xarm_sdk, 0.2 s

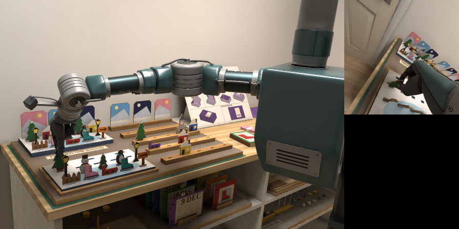R 665 147 900, -1 -1 -100, 91 -42 0, 0, tips 16 40 124, 17 55 125, 7 45 63, -10 43 56, -22 42 51. Base. Camera -88 752 1280, 51 -82 -27, -84 -54 6
arm.set_servo_cartesian([664.7, 147.3, 900.5, -179.8, 0.6, 65.2])
arm.set_gripper_position(0)
arm.move_thumb(15.7, 40.4, 123.8)
arm.move_index(16.8, 54.5, 124.9)
arm.move_middle(6.8, 45.2, 63.1)
arm.move_ring(-10.1, 43.3, 55.7)
arm.move_little(-21.9, 41.9, 50.5)
base.move(0.0, 0.0, 0.0)

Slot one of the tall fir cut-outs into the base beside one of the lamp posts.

arm.set_servo_cartesian([663.1, 147.1, 897.0, -181.2, 0.5, 65.2])
arm.move_thumb(17.2, 49.6, 120.7)
arm.move_index(18.3, 44.5, 121.2)
arm.move_ring(-10.3, 43.6, 55.5)
arm.move_little(-21.5, 41.9, 50.5)
